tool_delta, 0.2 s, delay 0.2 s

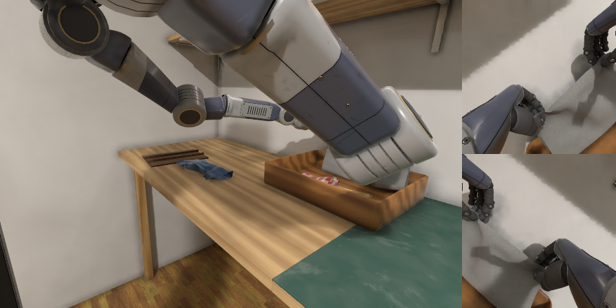R 484 188 694, 37 82 44, 53 -57 62, 1, tips 16 41 122, 21 57 124, 4 58 125, -13 54 122, -27 57 109. L 370 187 853, 54 82 21, -76 57 -30, 0, tips 16 -42 122, 21 -57 125, 4 -56 124, -13 -53 121, -28 -55 109. Base. Camera 1070, 0 27 96, 100 -1 0

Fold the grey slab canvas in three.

R503486505502500500499t500505498i500497499m500498499r500500500l500500500 L503514506498500499500t501495498i500504498m500502499r500500500l500500500 B500500500
